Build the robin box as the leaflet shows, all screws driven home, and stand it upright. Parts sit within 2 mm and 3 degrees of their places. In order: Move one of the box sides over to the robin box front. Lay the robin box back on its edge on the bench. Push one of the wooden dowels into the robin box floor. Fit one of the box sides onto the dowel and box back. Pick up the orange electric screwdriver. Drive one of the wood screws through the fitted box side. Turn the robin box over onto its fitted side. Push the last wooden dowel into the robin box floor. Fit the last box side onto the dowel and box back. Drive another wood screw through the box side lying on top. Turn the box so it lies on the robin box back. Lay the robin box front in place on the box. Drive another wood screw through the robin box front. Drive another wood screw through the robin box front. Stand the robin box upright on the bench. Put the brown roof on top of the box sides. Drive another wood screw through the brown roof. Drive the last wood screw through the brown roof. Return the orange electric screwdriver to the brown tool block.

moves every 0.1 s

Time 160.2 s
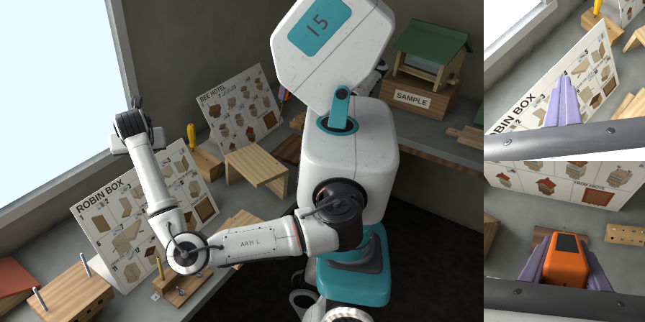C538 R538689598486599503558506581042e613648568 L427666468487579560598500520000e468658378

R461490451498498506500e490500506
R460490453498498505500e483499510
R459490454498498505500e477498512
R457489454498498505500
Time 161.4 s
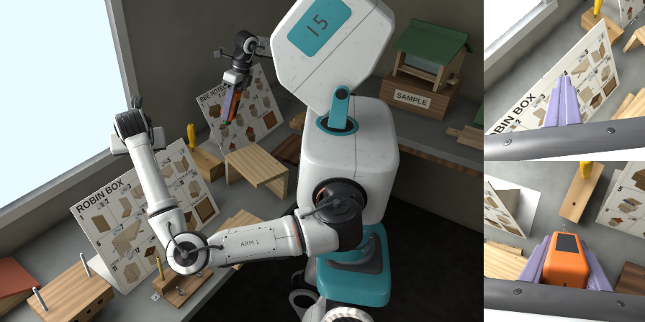C538 R483676539477597493546517587042e561640579 L427666468487579560598500521000e467658378

R470488451500496494500
R481487449502497489500
R493486451504498486500e444475469
R502487462505498488500e464471473
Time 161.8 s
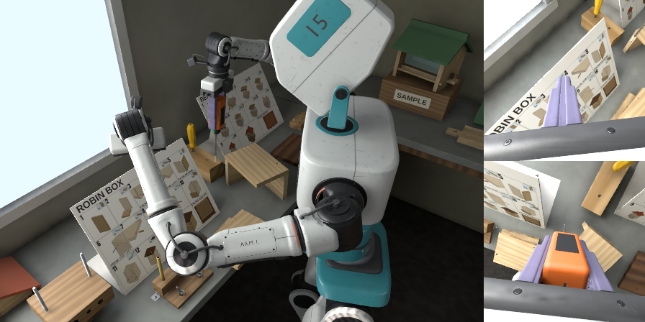C538 R475671518495600497545505589042e533632569 L427666468487579560598500521000e468658378

R508489476504499492500e481476481
R507494490502500496500e493488491
R503498498e499496498
hold
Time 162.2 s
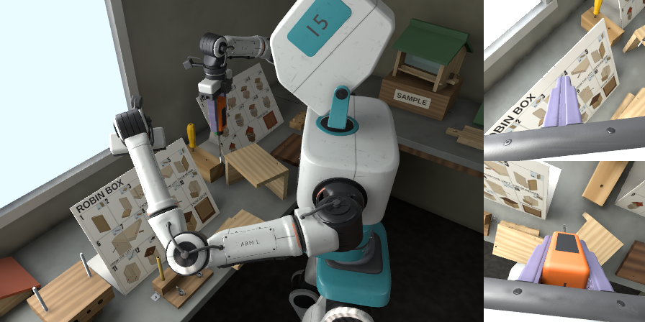C538 R477669513500600500545500589042e528625563 L427666468487579560598500520000e468658378

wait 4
R501499500
hold
hold
hold
B496500497
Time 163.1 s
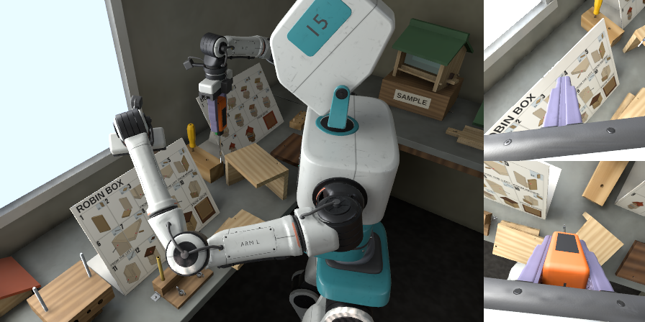C538 R478669513500600500545500590042e528625564 L427666468487579560598500520000e468658378

B485500488
B470501476
R504498500 L504497501 B457501466
B448502460
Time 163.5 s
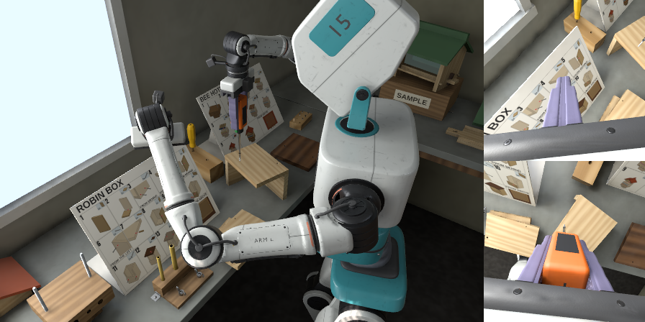C538 R498669517501600499552500586042e548626563 L444666476493579561599500512000e475658382

B446502458
B449502460
B457501466
B469501475
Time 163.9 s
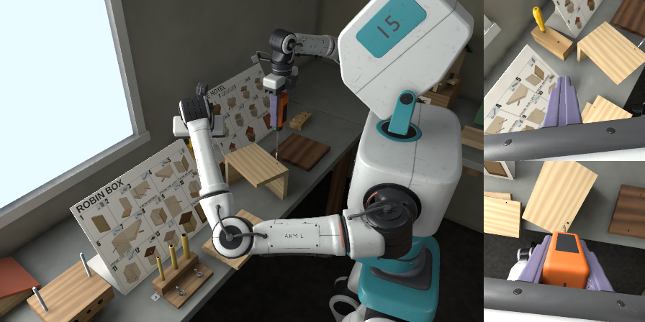C538 R529669519500600499561501579042e585626559 L470665485499579561600500501000e490658387

B485501487
R497500500 L497502499
hold
hold
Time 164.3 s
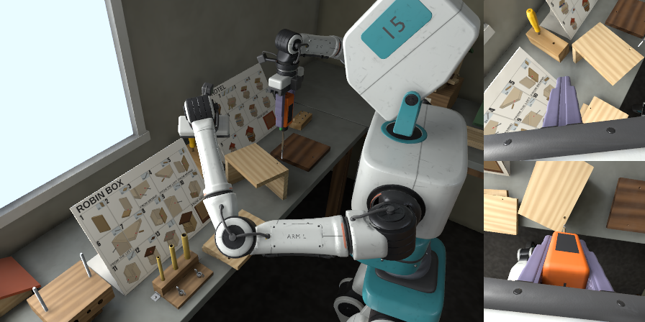C538 R530669519501600499562500578042e591626557 L471666485500579561600500500000e493658388

hold
hold
hold
R499500500
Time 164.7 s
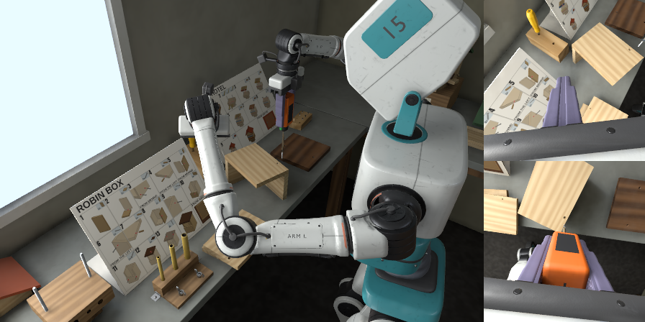C538 R531669519500600499562500578042e591626557 L472666485500579562600500500000e492658388

R495506503e500497499
R491511506e500496499
R492512505
R496510502
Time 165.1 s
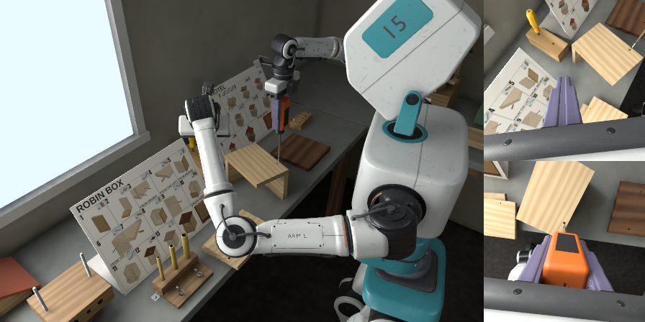C538 R528674520501600499562500578042e590625557 L472666485500579562600500500000e493658388

hold
hold
R500499500
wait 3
R500500500
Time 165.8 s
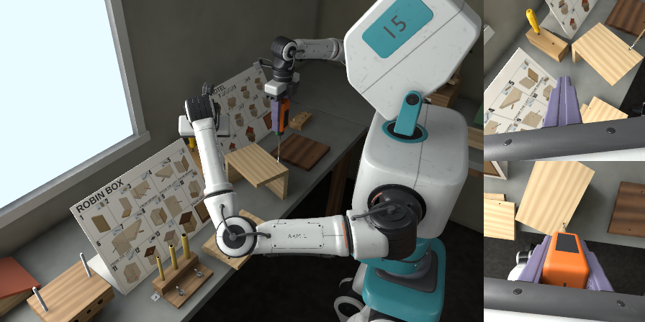C538 R528675521500600499562500578042e591626557 L472666485500579562600500500000e493658388

R500502500
R501504500
R501505500
R500505500
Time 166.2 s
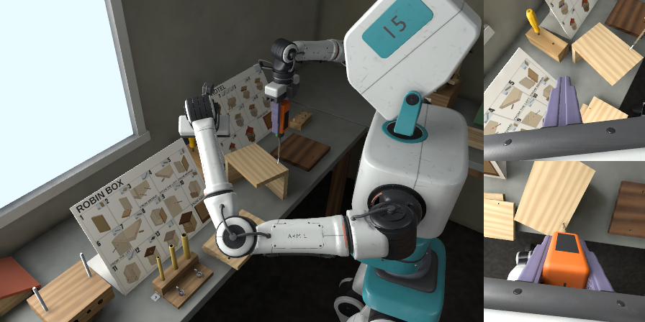C538 R528677521500600499562500578042e591627558 L472666485500579562600500500000e493658388

R500504500
R500504500
R500504499
R500505499
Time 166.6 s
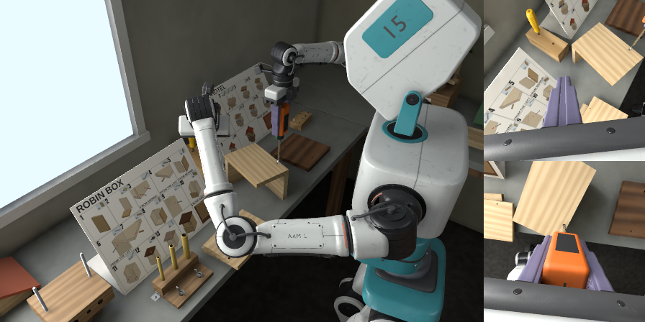C538 R528679521500600499562500578042e591628558 L472666485500579562600500500000e493658388

R500505500
R500503500
hold
R501501500
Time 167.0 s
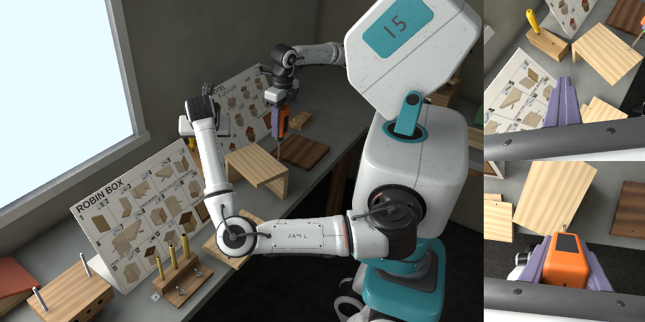C538 R528681520500600499562500578042e591629558 L472666485500579562600500500000e493658388

hold
hold
R500502500
R500505500
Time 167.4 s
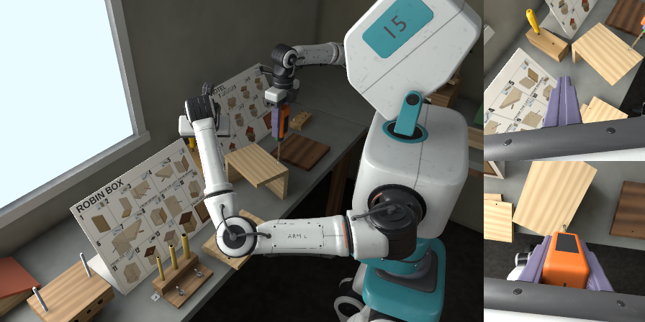C538 R528681520500600500562500578042e591629558 L472666485500579562600500500000e493658388

R500507500
R500509500
hold
R501510500
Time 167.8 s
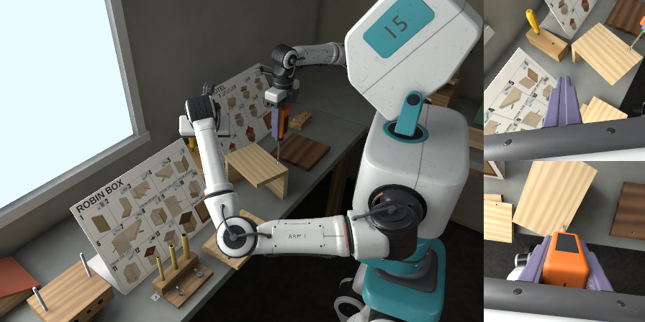C538 R528681520499600500562500578042e591629558 L472666485500579562600500500000e493658388

hold
hold
hold
hold
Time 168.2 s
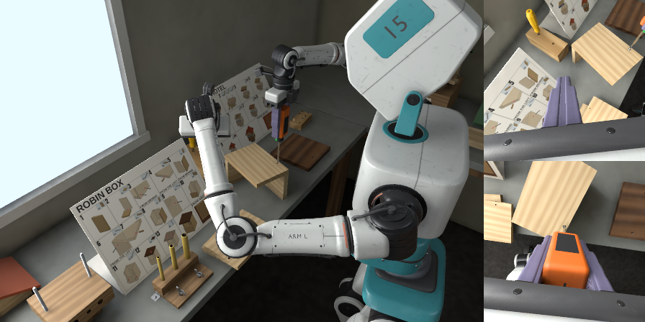C538 R528681521499600501562500578042e591629558 L472666485500579562600500500000e493658388

R500510500
hold
hold
hold
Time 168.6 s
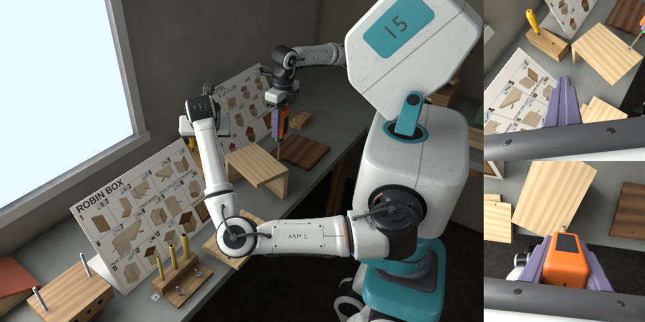C538 R528681521500600500562500579042e591629558 L472666485500579562600500500000e493658388

R501509500
R501509500
hold
R500509499
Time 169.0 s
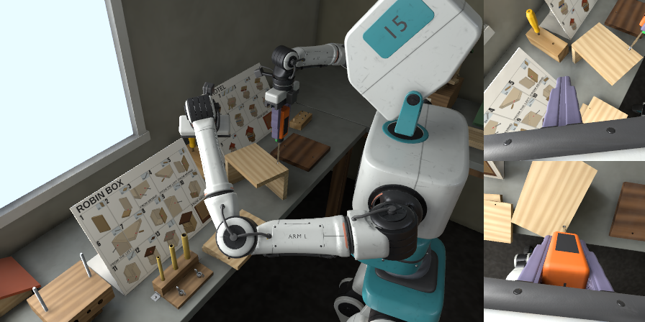C538 R528682521499600500562500579042e591629558 L472666485500579562600500500000e493658388

R500510499
hold
R501509500
hold
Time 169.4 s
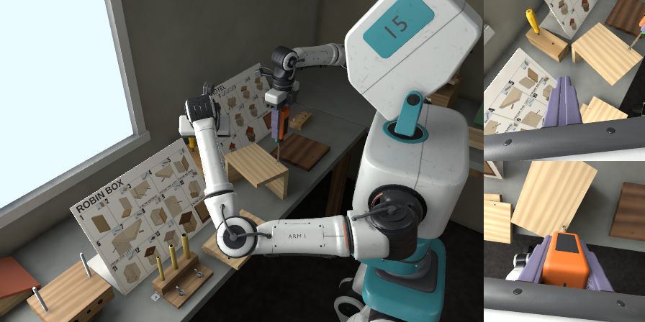C538 R528682521499600501562500579042e591629558 L472665485500579562600500500000e493658388

hold
hold
hold
hold
